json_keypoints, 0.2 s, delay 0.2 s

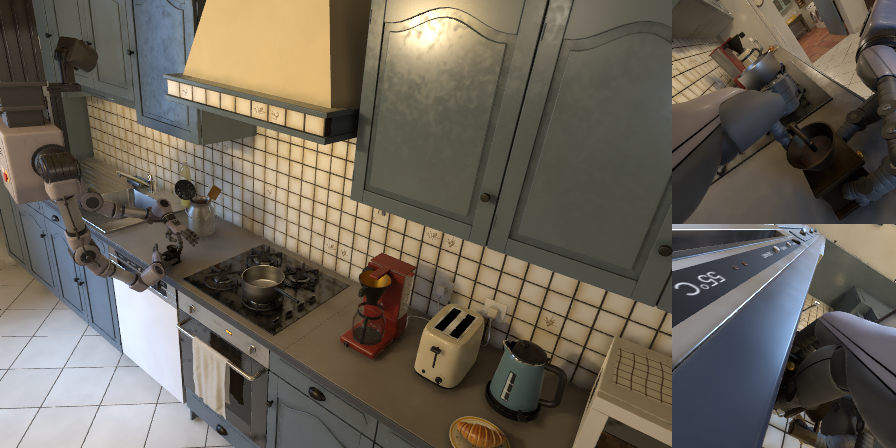R 480 -33 924, 95 28 -16, -28 96 1, 43, tips 11 30 127, 24 87 128, 5 87 130, -20 144 97, -45 124 84. L 526 -24 971, 5 -29 -96, -16 94 -29, 2, tips 55 -91 67, 22 -63 124, 5 -153 102, -20 -144 98, -44 -122 85. Base. Camera -280 -1896 2036, 64 65 -41, 74 -67 9
{"right": {"points": [366.8, -67.3, 943.6, 489.2, -63.5, 923.7, 471.4, -3.5, 924.5], "thumb": [11.5, 29.6, 127.3], "index": [24.1, 87.1, 128.4], "middle": [5.0, 87.1, 129.6], "ring": [-20.1, 144.5, 97.1], "little": [-44.6, 123.6, 83.8]}, "left": {"points": [520.1, 10.6, 1086.1, 524.4, -13.3, 968.1, 528.1, -34.5, 974.6], "thumb": [54.5, -90.6, 67.0], "index": [21.9, -62.7, 124.2], "middle": [5.0, -153.5, 101.8], "ring": [-20.1, -144.4, 97.9], "little": [-44.2, -121.6, 85.1]}, "base": [0.0, 0.0, 0.000]}

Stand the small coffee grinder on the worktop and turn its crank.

{"right": {"points": [364.0, -68.0, 939.7, 484.0, -56.9, 918.7, 470.2, -11.0, 919.0], "thumb": [19.5, 59.6, 119.0], "index": [23.1, 72.2, 128.6], "middle": [5.0, 73.4, 128.0], "ring": [-19.7, 144.3, 97.4], "little": [-45.0, 124.1, 82.9]}, "left": {"points": [486.3, -6.2, 1086.2, 490.1, -29.0, 967.8, 494.2, -52.6, 975.1], "thumb": [54.3, -90.5, 67.0], "index": [22.3, -67.4, 125.5], "middle": [5.0, -152.9, 102.4], "ring": [-20.0, -144.4, 98.0], "little": [-43.8, -121.7, 85.1]}, "base": [-0.1, 0.0, 0.000]}
